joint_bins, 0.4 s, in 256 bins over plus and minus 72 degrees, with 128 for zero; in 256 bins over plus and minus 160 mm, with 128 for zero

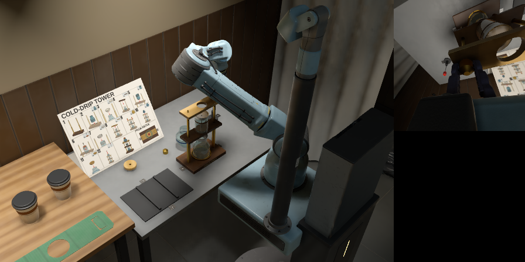R joints -38 56 -79 115 39 80 95, 498 -93 309, 0 0 -100, 12 99 0, 24. Torso joints 575. Base. Camera -513 946 1285, 57 -52 -63, -67 -74 0

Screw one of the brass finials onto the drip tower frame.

125 140 116 130 130 145 168 0 128 128 128 128
